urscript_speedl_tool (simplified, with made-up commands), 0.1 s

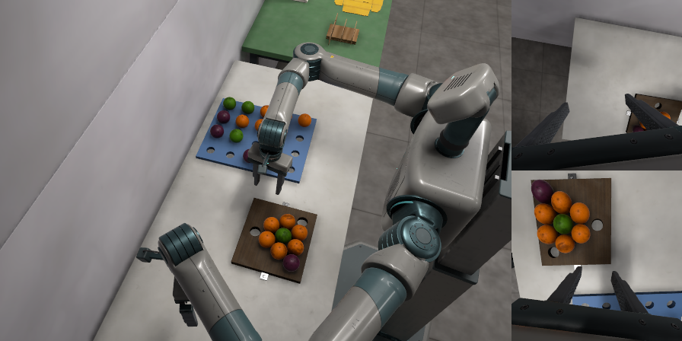R 65 1157 773, 0 100 -1, -90 0 45, 67. L -127 1006 357, 0 100 0, -2 0 100, 128. Camera 2079, 2 81 58, 100 -2 0

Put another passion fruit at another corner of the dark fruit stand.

right: speedl(in_tool([-0.140, 0.189, 0.031, 0.01, 0.00, 0.70]), a=5)
right: rq_move(121)
left: speedl(in_tool([0.000, 0.000, 0.000, 0.00, 0.00, 0.00]), a=5)
left: rq_move(0)
